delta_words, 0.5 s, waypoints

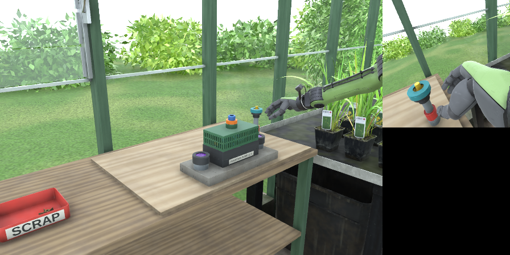R 336 379 1340, -76 64 9, 3 -11 99, 36, tips 15 22 125, 24 72 126, 6 72 126, -10 40 66. Base. Camera 486, -1 31 95, 100 2 0

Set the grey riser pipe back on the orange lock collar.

R left 44 down 24 near 3 cw 3 close 10t500506500i500494500m500495500r500500500 B500500500
